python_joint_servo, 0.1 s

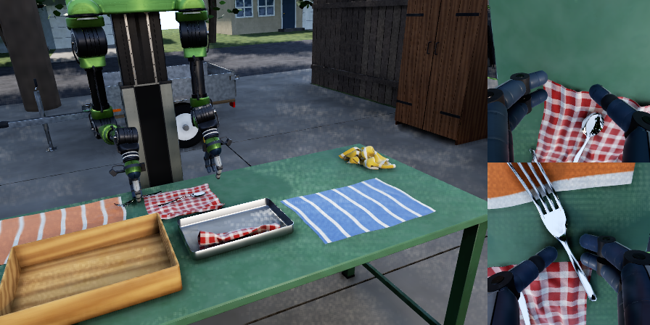R joints -12 -12 114 -9 -64 -166, 448 -161 19, -1 0 -100, -100 2 1, 25, tips 0 -22 145, 12 21 147, -12 21 147. L joints -13 -3 115 -11 -77 -163, 476 150 67, -7 0 -100, 99 9 -7, 46, tips 0 32 146, 12 -31 147, -12 -32 147. Torso joints 638. Base. Camera 1791 -231 673, -86 33 -39, 38 92 -5
right.servo_j([-0.204, -0.201, 1.996, -0.159, -1.121, -2.900])
right.gripper.move(0.025)
right.move_thumb(0.000, -0.022, 0.145)
right.move_index(0.012, 0.021, 0.147)
right.move_middle(-0.012, 0.021, 0.147)
left.servo_j([-0.224, -0.059, 2.011, -0.194, -1.348, -2.845])
left.gripper.move(0.046)
left.move_thumb(0.000, 0.032, 0.146)
left.move_index(0.012, -0.031, 0.147)
left.move_middle(-0.012, -0.032, 0.147)
torso.move(0.638)
base.move(0.000, 0.000, 0.000)

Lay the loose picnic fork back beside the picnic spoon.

right.servo_j([-0.200, -0.199, 1.990, -0.150, -1.123, -2.903])
right.gripper.move(0.026)
right.move_thumb(0.000, -0.021, 0.145)
left.move_middle(-0.012, -0.031, 0.147)
